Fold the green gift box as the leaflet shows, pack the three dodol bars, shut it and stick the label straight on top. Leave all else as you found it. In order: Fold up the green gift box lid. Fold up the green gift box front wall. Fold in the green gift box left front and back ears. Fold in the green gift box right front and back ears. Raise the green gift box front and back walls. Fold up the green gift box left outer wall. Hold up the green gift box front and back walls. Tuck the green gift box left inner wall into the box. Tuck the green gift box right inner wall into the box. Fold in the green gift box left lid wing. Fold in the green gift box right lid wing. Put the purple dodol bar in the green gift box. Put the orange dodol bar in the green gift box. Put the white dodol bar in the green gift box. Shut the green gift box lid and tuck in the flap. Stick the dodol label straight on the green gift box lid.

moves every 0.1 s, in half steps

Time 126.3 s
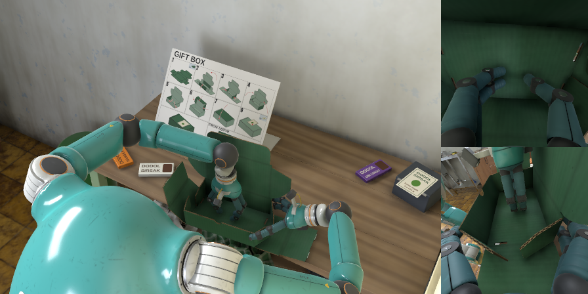C539 R531796533414540532539512591126t500409634i512583640m488576644e570765441 L505805545501600503408500540029t500524645i512477646m488477646e433743567

Rt500506504i500497501m500489505 Lt500499501
R496504502
hold
Ri500499501m500489504
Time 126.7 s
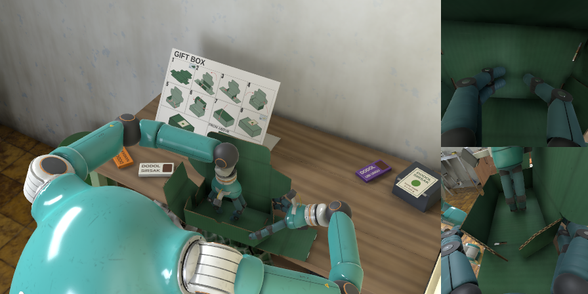C539 R531796533414540532539512591126t500410636i512580641m488576645e570765441 L505804545501600503408500540029t500524646i512477646m488477646e434742567

hold
hold
hold
R498504500 L500508500
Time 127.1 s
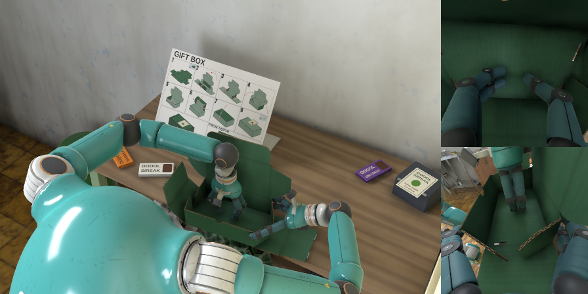C539 R531796533414540532539512591126t500411636i512580642m488575646e570765441 L504804545501600503408500540029t500524646i512477646m488477646e434742567

R500504500 L500496500
R502504498t500505503i500499500m500488504 L498472496
R502504496i500499501 L497448494t500501500i500497501
R502504496t500505503m500491503 L495436491i500503499
